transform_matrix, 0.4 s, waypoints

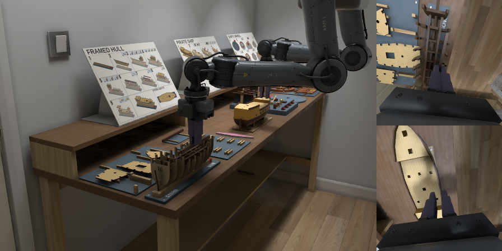R 302 -271 942, 0 1 -100, -100 1 0, 16. L 284 396 930, 0 0 -100, -100 3 0, 5. Base. Camera -215 1296 1277, 48 -83 -28, -86 -50 -1
right matrix: -0.008 -1.000 -0.001 0.302 -1.000 0.008 0.006 -0.271 -0.005 0.001 -1.000 0.942; gripper: 0.016
left matrix: -0.025 -1.000 0.000 0.284 -1.000 0.025 0.003 0.396 -0.003 0.000 -1.000 0.930; gripper: 0.005
base: 0.000 0.000 0.000

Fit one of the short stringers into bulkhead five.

left matrix: -0.018 -1.000 -0.001 0.284 -1.000 0.018 0.003 0.395 -0.003 0.001 -1.000 0.921; gripper: 0.000
